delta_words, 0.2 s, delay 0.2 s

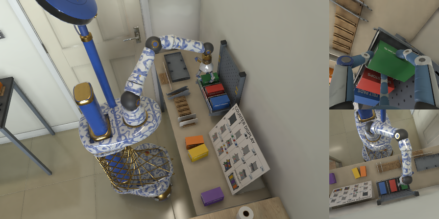R 184 1225 1206, 2 100 1, 98 -2 20, 58, tips 0 -34 146, 33 19 146, -33 19 147. Base. Camera 2217, -6 79 61, 100 8 0

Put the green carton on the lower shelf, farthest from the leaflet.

R down 5 tipaway 0 open 3t500499500i501501500m499501500 B500500500
